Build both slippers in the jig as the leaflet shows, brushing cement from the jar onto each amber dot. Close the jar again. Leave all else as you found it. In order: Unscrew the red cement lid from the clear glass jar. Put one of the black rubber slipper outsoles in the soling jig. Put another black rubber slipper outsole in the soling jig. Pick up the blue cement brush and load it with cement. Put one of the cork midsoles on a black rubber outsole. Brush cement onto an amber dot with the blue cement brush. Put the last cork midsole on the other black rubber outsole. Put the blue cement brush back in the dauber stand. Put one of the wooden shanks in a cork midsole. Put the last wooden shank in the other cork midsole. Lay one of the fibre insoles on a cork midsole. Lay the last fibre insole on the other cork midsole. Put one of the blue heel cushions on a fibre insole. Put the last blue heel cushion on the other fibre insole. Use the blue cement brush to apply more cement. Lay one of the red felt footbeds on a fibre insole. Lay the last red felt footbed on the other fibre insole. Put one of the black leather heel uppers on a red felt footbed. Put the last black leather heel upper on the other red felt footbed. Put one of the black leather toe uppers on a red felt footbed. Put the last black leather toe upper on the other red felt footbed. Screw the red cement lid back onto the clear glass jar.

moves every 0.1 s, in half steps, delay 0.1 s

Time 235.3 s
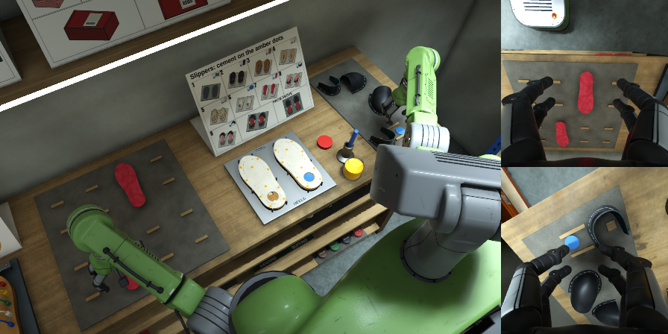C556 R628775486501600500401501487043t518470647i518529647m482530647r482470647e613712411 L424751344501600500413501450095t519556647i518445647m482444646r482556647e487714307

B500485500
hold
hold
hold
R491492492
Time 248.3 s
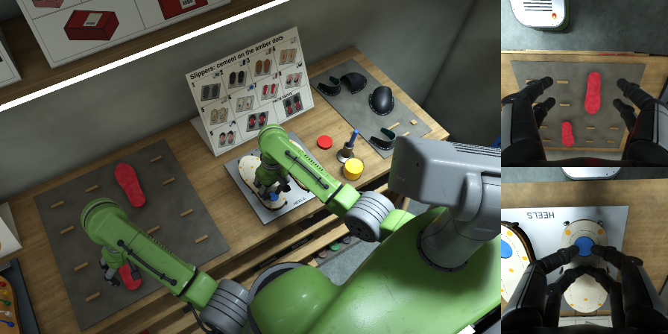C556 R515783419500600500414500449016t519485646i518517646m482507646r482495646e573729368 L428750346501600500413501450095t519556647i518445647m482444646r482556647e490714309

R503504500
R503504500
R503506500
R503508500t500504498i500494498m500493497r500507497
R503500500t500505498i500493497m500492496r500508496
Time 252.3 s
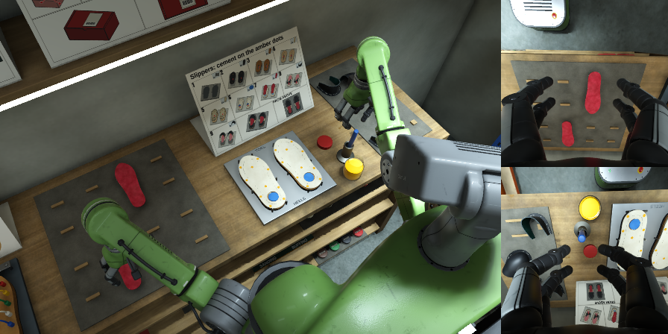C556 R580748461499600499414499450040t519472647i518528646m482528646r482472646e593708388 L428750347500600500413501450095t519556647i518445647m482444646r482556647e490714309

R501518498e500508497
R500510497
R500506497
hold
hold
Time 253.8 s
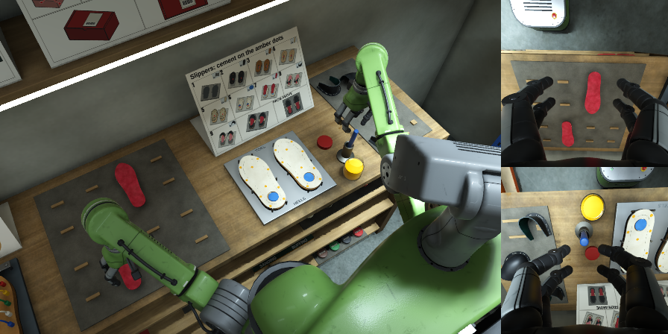C556 R579754460499600500413499450040t519472647i518528646m482528646r482472646e593711387 L428750346501600500413501450095t519556647i518445647m482444646r482556647e490714309

R505546488510498503500
R503552490507498504500
R501554496
R500552500
R500546503
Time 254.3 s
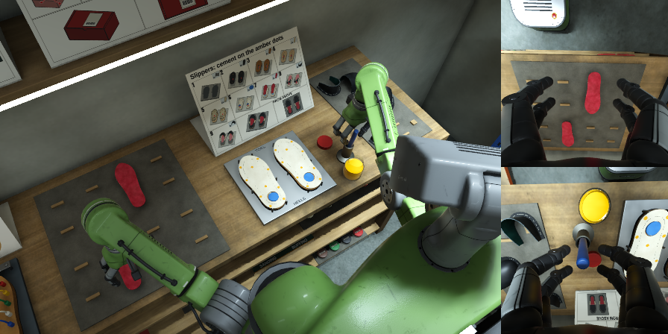C556 R580766459497600505414500449040t519472647i518528646m482528646r482472646e594720382 L428750346501600500413501450095t519556647i518445647m482444646r482556647e490714309

R500532500
R501520498
R500510497
R501504498
hold
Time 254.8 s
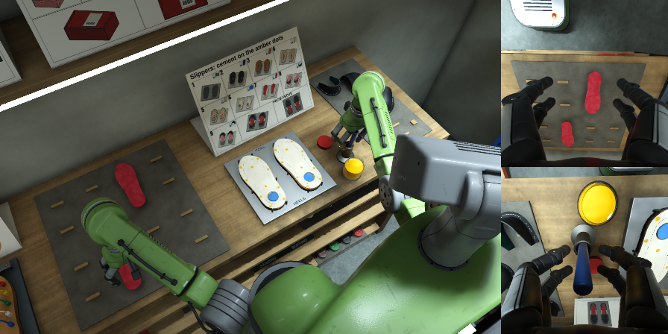C556 R579772459497600505414500449040t519472647i518528646m482528646r482472646e594724381 L428750346501600500413501450095t519556647i518445647m482444646r482556647e490714309

hold
hold
hold
hold
R500500497 L521502510t500495500i500504500m500505500r500495500
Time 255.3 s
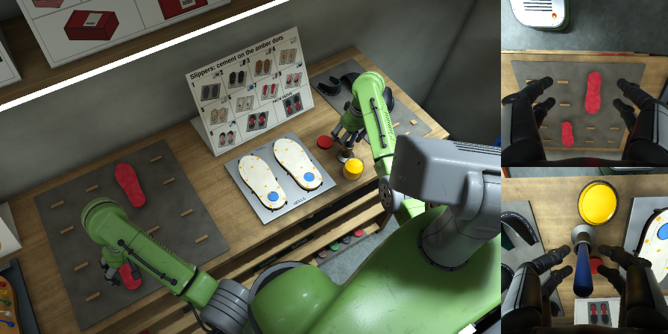C556 R580773459497600505414500449040t519472647i518528646m482528646r482472646e594725381 L428750346501600500413501450095t519556647i518445647m482444646r482556647e490714309

L543506524
L568514537i500504500m500505500
L586518550t500498500i500505500m500505500r500495500
L595518552m500505500r500495500
L596516554t500498500i500505500m500505500r500495500
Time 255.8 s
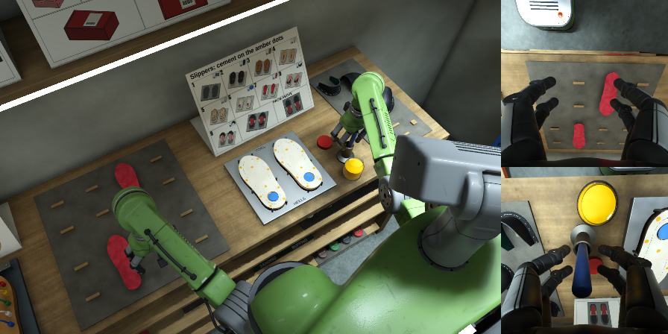C556 R579773459497600505414500449040t519472647i518528646m482528646r482472646e594725381 L443753356500600500413500450085t519551646i518450647m482450646r482550647e497718309

R501498498 L596518554t500497500i500505500m500505500r500495500
L595518555t500496500i500505500m500505500r500495500
L593520554t500496500i500505500m500505500r500495500
L593520554t500497500i500505500m500505500r500495500
L596520554t500497500i500505500m500505500r500495500
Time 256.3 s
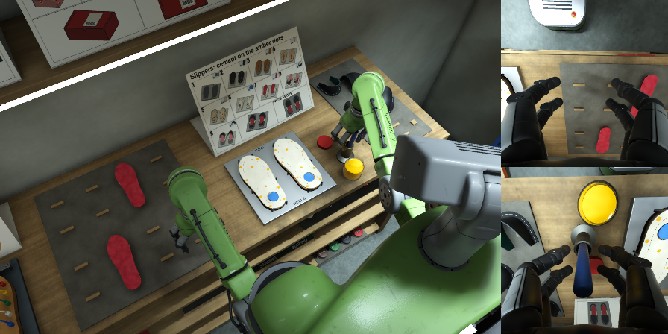C556 R580773459497600505414500449040t519472647i518528646m482528646r482472646e594725381 L470759372500600500413500450073t519546646i518457647m482458646r482542647e506724310

L595520555t500496500i500505500m500505500r500495500
L593522554t500495500i500505500m500505500r500495500e514512523
L593522554t500495500i500505500m500505500r500495500e516504524
L593522554t500495500i500505500m500505500r500495500e516500527
L593524554t500495500i500505500m500505500r500495500e517504533
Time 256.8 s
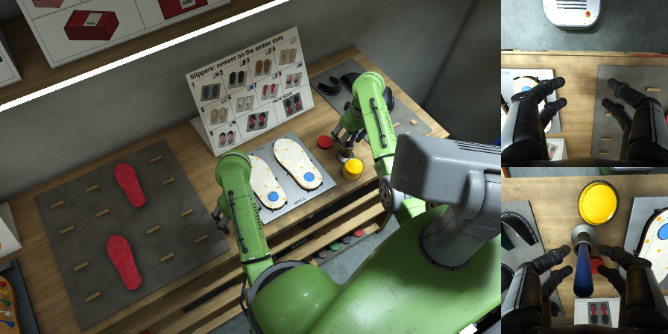C556 R580773459497600505414500449040t519472647i518528646m482528646r482472646e594724381 L495765387500600499413499450059t519539646i518464647m482465646r482536647e511727315

L593526554503498500500t500495500i500505500m500505500r500495500e521508537
L593528554t500495500i500505500m500505500r500495500
L591532554t500495500i500505500m500505500r500495500
L583536550t500495500i500505500m500505500r500495500
L562538535t500495500i500505500m500505500r500495500
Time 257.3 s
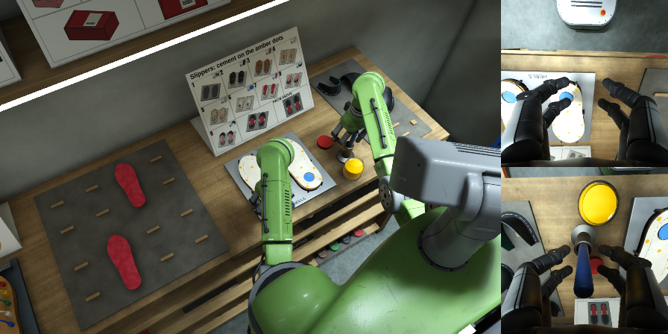C556 R580773460497600505414500449040t519472647i518528646m482528646r482472646e594725381 L519774401499600499414499449045t519532647i518471647m482472647r482529647e517730327

L538538520t500495500i500505500m500505500r500495500
L516530509t500495500i500505500m500505500r500495500
L502518501t500495500i500505500m500505500r500495500
L497510497t500495500i500505500m500505500r500495500
L497506497t500495500i500505500m500505500r500495500
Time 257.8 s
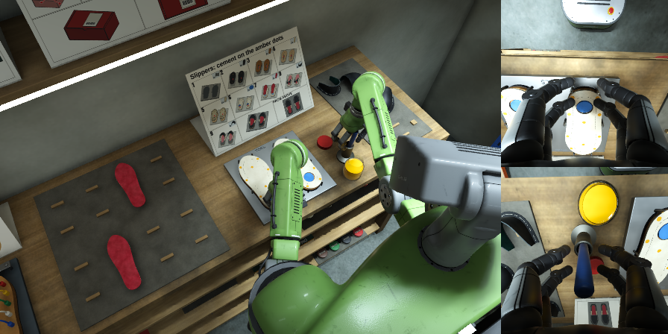C556 R580773459497600505414500449040t519472647i518528646m482528646r482472646e594725381 L524781404500600500414500449030t519524646i518478647m482479646r482522647e519734329

Lt500495500i500505500m500505500r500495500
Lt500495500i500505500m500505500r500495500
Lt500495500i500505500m500505500r500495500
Lt500495500i500506500m500505500r500495500
L500498497t500495500i500506500m500505500r500495500
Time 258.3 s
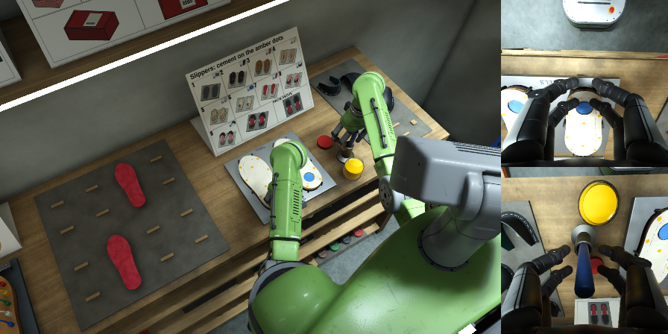C556 R580773460497600505414500449040t519472647i518528646m482528646r482472646e594725381 L524781404500600500414500449015t519516646i518485647m482486647r482515647e519734329

Lt500495500i500506500m500505500r500494500
Lt500495500i500506500m500505500r500494500
Lt500495500i500506500m500505500r500494500
Lt500495500i500506500m500505500r500494500
L498502499t500495500m500505500
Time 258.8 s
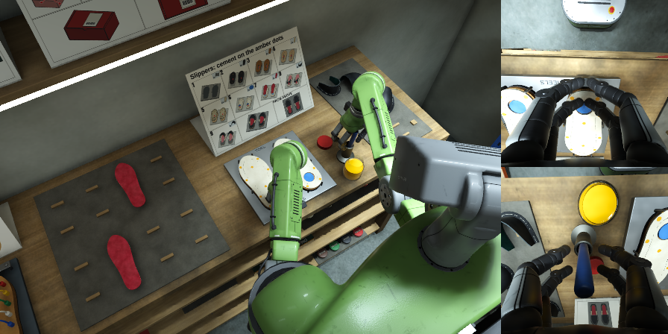C556 R580773460497600505414500449040t519472647i518528646m482528646r482472646e594725381 L524781404500600500414500449001t519510646i518493647m482492647r482507647e519734329

L498504499t500495500
L497506497t500496498i500507497m500507497r500493497
L497510497498500499500t500496498m500508497r500492497
L498512499m500507497r500493497
L498508499t500496498m500507497r500493497
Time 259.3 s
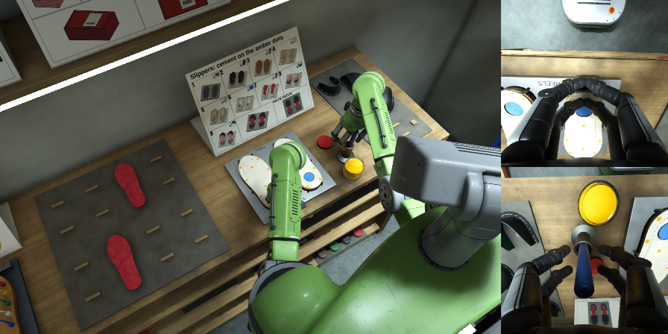C556 R580773460497600505414500449040t519472647i518528646m482528646r482472646e594725381 L524783405500600499414500449000t519507647i518495647m482494647r482506648e518735329

L498502499
L497500500
L496500502
L495500503i500506497m500506497
L496500505r500494497
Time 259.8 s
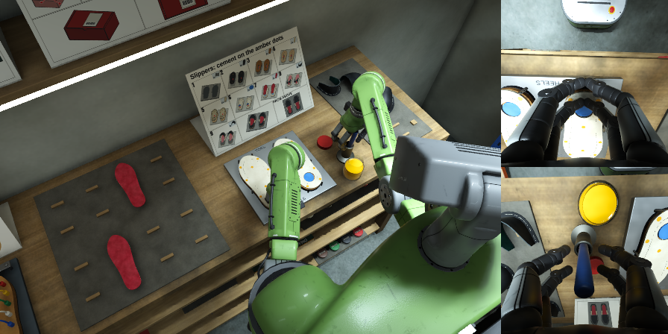C556 R580773459497600505414500449040t519472647i518528646m482528646r482472646e594725381 L523784405500600500414500449000t519507646i518495647m482494647r482506647e518735330

L496498505
L496498505t500497498
L495498506i500505497
hold
L497498500t500497499i500505498m500505497r500495497
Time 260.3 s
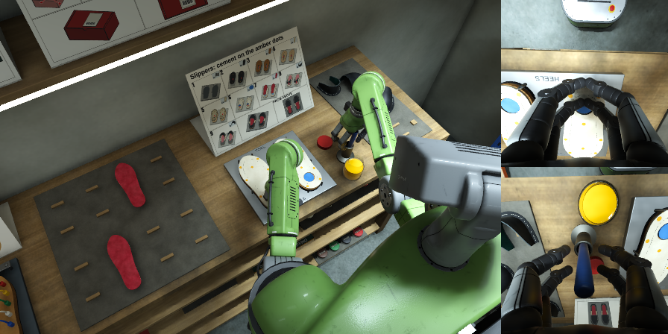C556 R580773460497600505414500449040t519472647i518528646m482528646r482472646e594725381 L522784407500600499414500449000t519507646i518495646m482494647r482506647e518734332

L497494500i500505498
L497486500
L497476500m500505498
L497470500
L497470500r500495498
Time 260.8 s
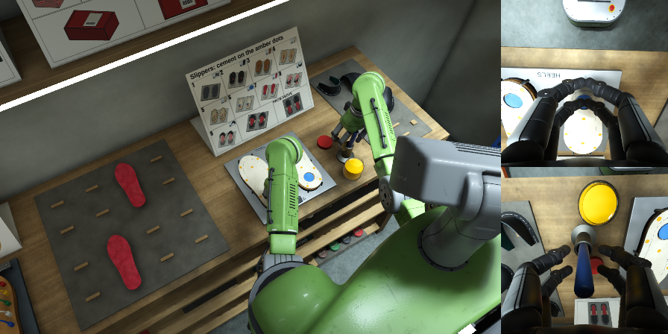C556 R580773460497600505414500449040t519472647i518528646m482528646r482472646e594725381 L522780408500600500414500449000t519507646i518495647m482494646r482506646e518732332

L498476499
L500486497
Li500504498m500504498r500496498
L498496499t500498499
hold
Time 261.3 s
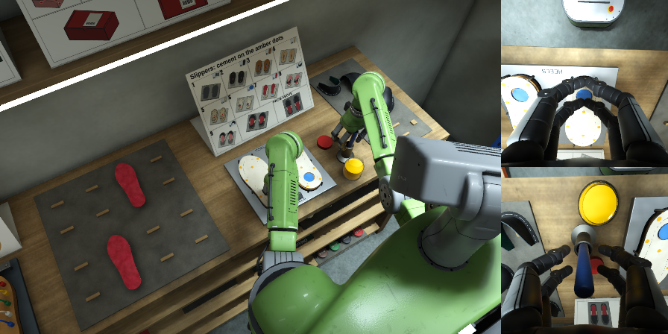C556 R580773460497600505414500449040t519472647i518528646m482528646r482472646e594725381 L522777408500600500414500449000t519507646i518495647m482494646r482506646e518731333

hold
L500498497
R498498499t500505500i500495500m500495500r500505500 L500490497t500502499i500499499m500499499r500501499
L500480497t500518502i500482502m500482502r500518502
Rt500505500m500495500 L495468496t500528501i500466501m500465501r500535501
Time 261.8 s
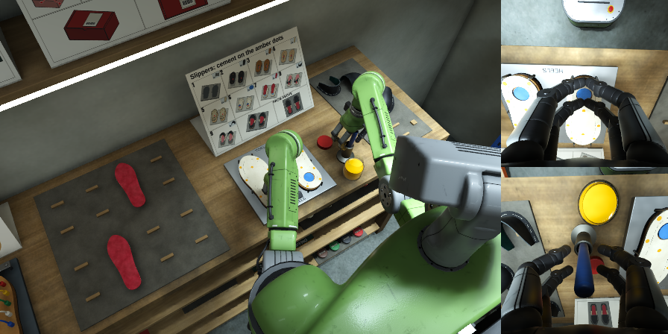C556 R580773460497600505414500449034t519475647i518525646m482525646r482475646e594725382 L522775408500600500414500449004t519512646i518492646m482491646r482509646e518730333

Rt500505500i500495500m500495500r500504500 L484460491t500530500i500463500m500464500r500537500
Rt500505500i500495500m500495500r500504500 L455458482t500522499i500474499m500475499r500525499
Rt500505500m500495500r500504500 L424462472i500488499m500489499
Rt500505500i500495500m500495500r500504500 L407468464
Rt500505500i500495500m500495500r500504500 L401472459t500501500r500501500
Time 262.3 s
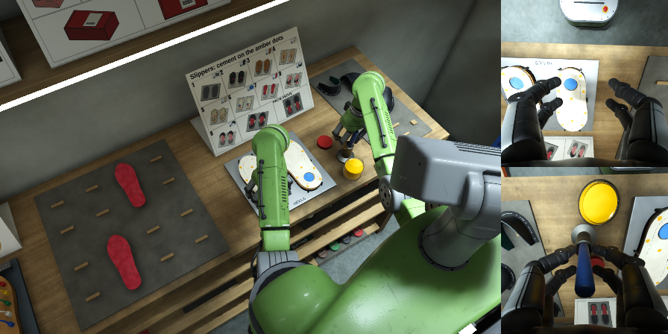C556 R580773460497600505414500449020t519483647i518519646m482518646r482481646e594725382 L508765404501600500414501449071t519544647i518457647m482456647r482544647e513725330

Rt500505500m500495500r500504500 L400476456r500499500e471472472
Rt500505500i500495500m500495500r500504500e500502500 L402478455m500501500e472474471
Rt500505500i500495500m500495500r500504500 L404480452
Rt499500500i500499500m500495500r500504500 L404484449t500499500i500501500
Rt500499500m500495500r500504500 L405482448
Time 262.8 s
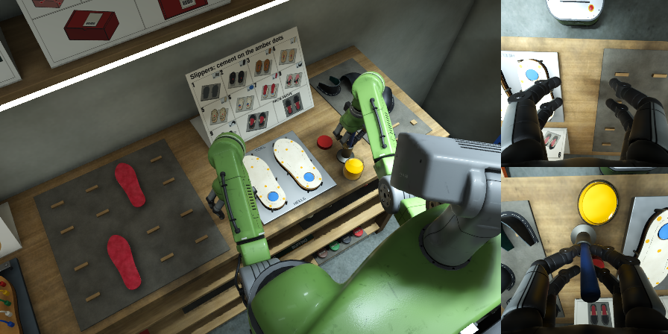C556 R580773460497600505414500449012t519488647i518515647m482511647r482486646e594725382 L482759392501600500414501449071t519544647i518456647m482456647r482544647e506720322

Ri500500499m500495500r500505500 L407484446e475496483
Rm500495500 L408484442
R500496497m500495500r500505500 L409484440
R500488497m500497500r500505500 L410484439
R500480497r500505500 L413486436e474498488
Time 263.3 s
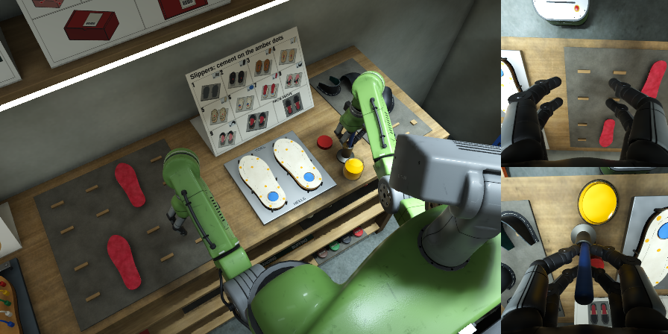C556 R579773460497600505414500449013t519486647i518516647m482506647r482491647e594725382 L460755379501600500414501449070t519543647i518457647m482457647r482544647e501718318

R500466497t500505498i500495498m500494497r500505497e499480502 L416486433e474500488
R501456498t500510496i500487495m500486493r500512494 L416484433500500503500
R500452497t500503500i500499501m500498500r500503500 L418484430
R500454497t500502501i500499502m500499500r500503500 L422490428
R501452498t500501502i500501503r500503500e498486506 L427488432e467494490
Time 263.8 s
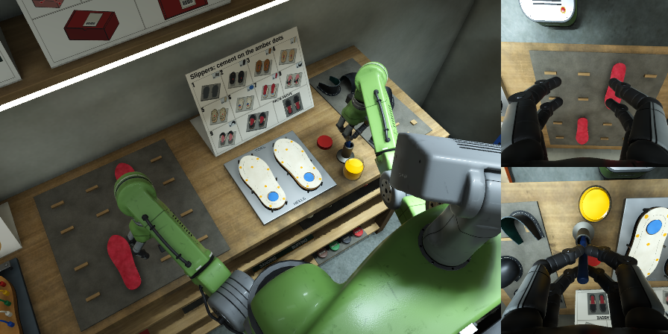C556 R579762459497600505414500449003t519492646i518511646m482506648r482493648e594719383 L436752359501600501414501449070t519543647i518457647m482457647r482544647e492715313

R498454496t500504501i500497501 L436488437
R480454477498500499500i500495500 L449492448
R464456459497502497500i500494500 L464492462
R477466444495502496500t500505498i500492497m500491496r500510496 L483496477
R501474440493500496500t500508496i500489495m500487494r500513494
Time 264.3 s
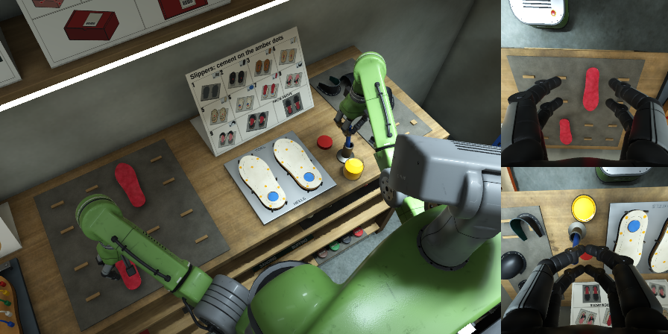C556 R575751454498600505414501450000t519494647i518508648m482506648r482493648e593715381 L424750348500600500414500449070t519543647i518457647m482457647r482544647e487714311

R533488449t500504499i500496498m500494498r500506498e513498469
R550502464494500498500t500503499m500494498
R538514480r500505498
R516516493t500502498i500497498m500496498r500504498 L502496501
R504514498
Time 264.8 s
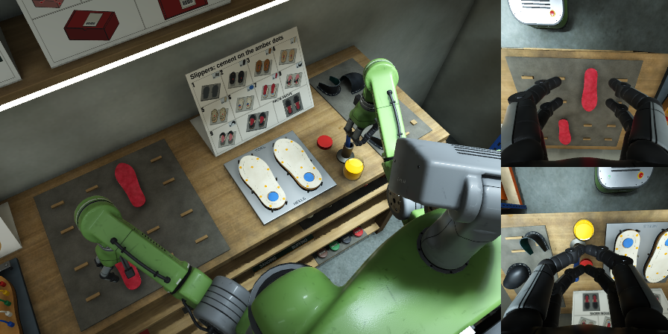C556 R582750444500600501414501450000t519495647i518508647m482506648r482494648e595714373 L424750347500600500414500449070t519543647i518457647m482457647r482544647e486714310

Rt500503498m500495497
Rt500504498i500494498m500493497r500507497
hold
Rm500494497
R501500498i500495498r500506497
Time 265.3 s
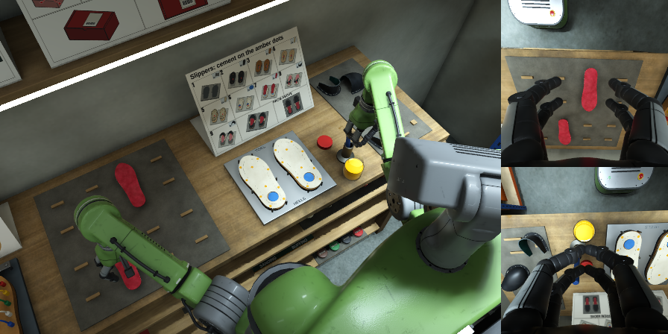C556 R582752444500600501414501450000t519495646i518508647m482506647r482494647e595715373 L424750347500600500414500449070t519543647i518457647m482457647r482544647e486714310

hold
hold
hold
L503500500
Rm500495497
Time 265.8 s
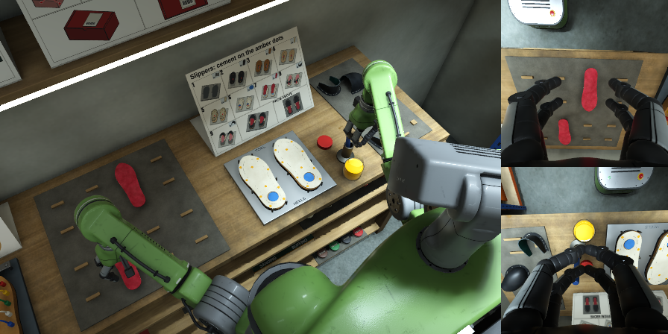C556 R582752444500600501414501450000t519495646i518508647m482506647r482494647e595715373 L424750348500600500414500449070t519543647i518457647m482457647r482544647e486714310

Rr500505498
Rt500503499i500496498 L501498498
hold
Rt500500499i500498498m500498498r500502498
Rt500490500i500508500m500508500r500491500
